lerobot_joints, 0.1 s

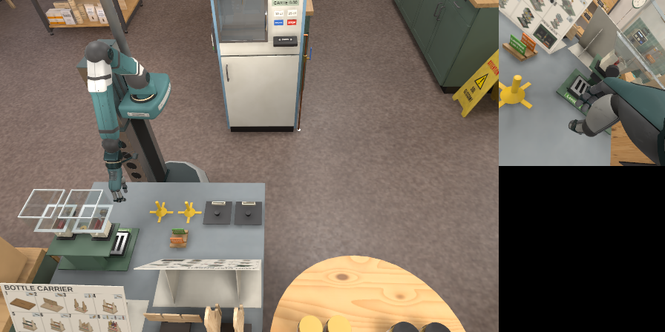R joints 87 34 121 -11 0, 100 -518 893, 0 1 -100, 5 -100 -1, 29, tips 15 25 125, 24 69 125, 6 69 125. Torso joints 664. Base. Camera 820 -1278 2067, -12 63 -76, 99 13 -5
{"j1.pos": 87.1, "j2.pos": 34.3, "j3.pos": 120.6, "j4.pos": -11.5, "j5.pos": 0.1, "grip.pos": 30, "thumb_x.pos": 14.7, "thumb_y.pos": 25.1, "thumb_z.pos": 124.6, "index_x.pos": 23.8, "index_y.pos": 69.1, "index_z.pos": 125.1, "middle_x.pos": 6.4, "middle_y.pos": 68.8, "middle_z.pos": 125.1, "t1.pos": 663.9, "forward.pos": 0.0, "left.pos": 0.0, "turn_left.pos": 0.0}

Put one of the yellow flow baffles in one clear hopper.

{"j1.pos": 87.3, "j2.pos": 34.3, "j3.pos": 120.5, "j4.pos": -11.5, "j5.pos": 0.0, "grip.pos": 30, "thumb_x.pos": 14.9, "thumb_y.pos": 24.8, "thumb_z.pos": 123.9, "index_x.pos": 23.8, "index_y.pos": 69.3, "index_z.pos": 125.1, "middle_x.pos": 6.4, "middle_y.pos": 69.1, "middle_z.pos": 125.0, "t1.pos": 663.9, "forward.pos": 50.3, "left.pos": 0.3, "turn_left.pos": 0.7}
